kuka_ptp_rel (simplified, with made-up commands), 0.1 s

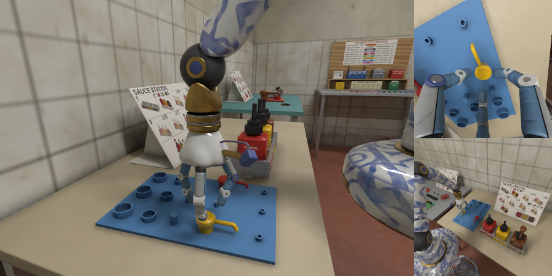R joints -37 41 -20 106 21 37 -37, 485 169 69, 0 0 -100, 75 66 0, 49, tips 0 -33 146, 28 17 146, -28 16 146. Torso joints 568. Base. Camera 346 524 314, 34 -90 -29, -94 -35 -2

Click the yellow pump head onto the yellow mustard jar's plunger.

PTP_REL {A1 0.30, A2 0.72, A3 0.48, A4 0.19, A5 0.30, A6 -0.97, A7 -0.23}
GRIP(49.7)
